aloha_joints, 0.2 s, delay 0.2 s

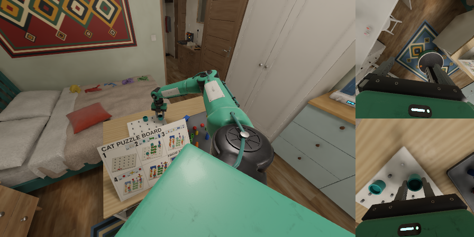R joints 84 61 -112 70 -83 63 -112, 616 -565 60, 1 0 -100, -87 -50 -1, 39. L joints 141 67 -125 99 110 -100 28, 519 460 447, 0 0 -100, 0 -100 0, 110. Torso joints 737. Base. Head -55 43. Camera 102 -68 696, 42 -60 -68, -82 -57 0
[2.468, 1.176, -2.185, 1.732, 1.917, -1.748, 0.484, 1.00, 1.473, 1.067, -1.955, 1.223, -1.448, 1.101, -1.955, 0.35, 0.737, 0.000, 0.000, 0.000, -0.961, 0.751]

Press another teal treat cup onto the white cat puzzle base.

[2.468, 1.176, -2.185, 1.732, 1.917, -1.748, 0.484, 1.00, 1.467, 1.065, -1.955, 1.221, -1.448, 1.095, -1.956, 0.26, 0.737, 0.000, 0.000, 0.000, -0.961, 0.751]
